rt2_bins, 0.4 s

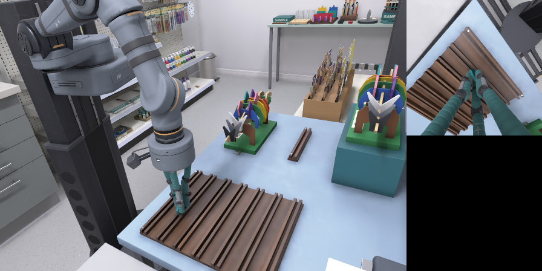R 439 -282 845, 0 0 -100, -97 22 0, 11. Base. Camera 696 -759 1342, -31 81 -49, 95 30 -9

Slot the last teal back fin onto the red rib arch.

0 128 128 136 128 128 128 255 128 128 128
